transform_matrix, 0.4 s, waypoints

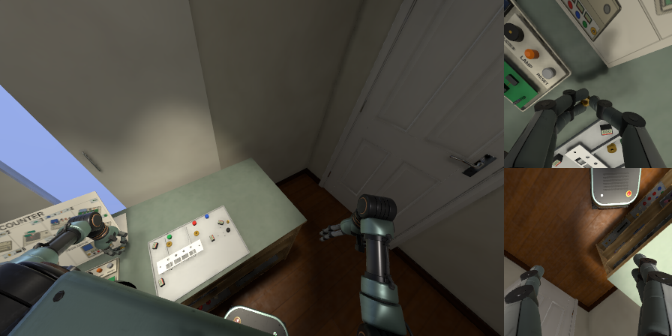R 452 -258 1014, 0 0 -100, 0 100 0, 126, tips 0 -75 146, 12 74 147, -12 74 147. L 259 668 856, 0 0 -100, 100 2 0, 1, tips 0 9 145, 12 -7 146, -12 -9 147. Base. Head 14 46. Camera 131 21 1664, 68 16 -72, 23 -97 0
right matrix: -1.000 0.000 0.000 0.452 0.000 1.000 0.000 -0.258 0.000 0.000 -1.000 1.014; gripper: 0.126; thumb: 0.000 -0.075 0.146; index: 0.012 0.074 0.147; middle: -0.012 0.074 0.147
left matrix: -0.016 1.000 -0.004 0.259 1.000 0.016 0.002 0.668 0.002 -0.004 -1.000 0.856; gripper: 0.001; thumb: 0.000 0.009 0.145; index: 0.012 -0.007 0.146; middle: -0.012 -0.009 0.147
base: 0.000 0.000 0.000
head: 0.237 0.801

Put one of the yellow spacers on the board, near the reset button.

right matrix: -1.000 0.000 0.000 0.451 0.000 1.000 0.000 -0.258 0.000 0.000 -1.000 1.014
left matrix: 0.320 0.947 -0.014 0.176 0.947 -0.320 0.003 0.649 -0.002 -0.014 -1.000 0.856; gripper: 0.000; thumb: 0.000 0.002 0.142; index: 0.012 -0.003 0.144; middle: -0.012 -0.001 0.143
